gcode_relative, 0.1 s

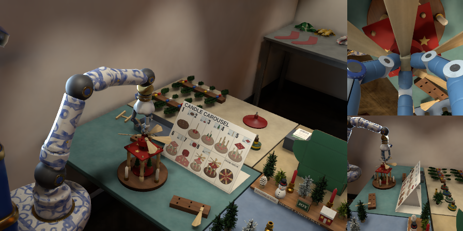R 528 -25 995, 0 0 -100, 55 -83 0, 11, tips 0 -13 146, 12 7 146, -10 7 145. Base. Camera -565 -992 1937, 69 51 -51, 63 -77 9

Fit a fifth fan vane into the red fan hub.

G91 G1 X0.5 Y-0.4 Z-0.7 A-0.3 B0.2 C-0.7 S0.0
